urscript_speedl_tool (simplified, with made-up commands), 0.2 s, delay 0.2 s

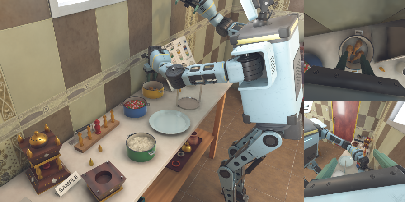R 202 300 1569, -33 26 -91, -89 -40 21, 110. L -1 725 1467, -10 97 24, 84 -5 55, 37. Base. Camera 846, 0 52 85, 100 0 0

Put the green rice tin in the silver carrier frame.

right: speedl(in_tool([0.000, 0.000, 0.000, 0.00, 0.00, 0.00]), a=5)
right: rq_move(0)
left: speedl(in_tool([-0.089, -0.088, -0.069, 0.07, -0.13, -0.71]), a=5)
left: rq_move(170)
set_base([0.000, 0.000, 0.00])
